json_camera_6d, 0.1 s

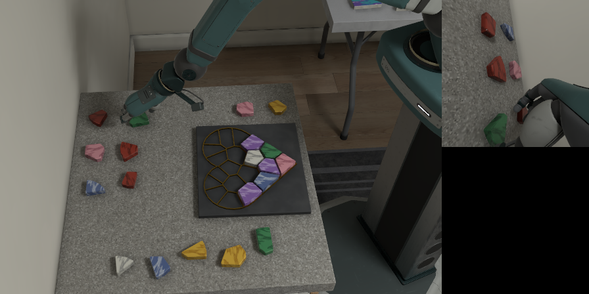R -209 -82 1398, -24 23 94, -87 38 -31, 39, tips 15 10 124, 16 84 125, 6 43 74. Base. Camera 1063, 0 -64 -77
{"arm": {"position": [-0.209, -0.082, 1.398], "rotation": [0.426, 0.898, -0.111, -0.873, 0.376, -0.309], "gripper": 0.039, "thumb": [0.015, 0.010, 0.124], "index": [0.016, 0.084, 0.125], "middle": [0.006, 0.043, 0.074]}, "base": [0.000, 0.000, 0.000]}

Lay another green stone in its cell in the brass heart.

{"arm": {"position": [-0.209, -0.083, 1.399], "rotation": [0.424, 0.899, -0.108, -0.873, 0.375, -0.312], "gripper": 0.039, "thumb": [0.016, 0.009, 0.124], "index": [0.016, 0.083, 0.125], "middle": [0.006, 0.044, 0.074]}, "base": [0.000, 0.000, 0.000]}
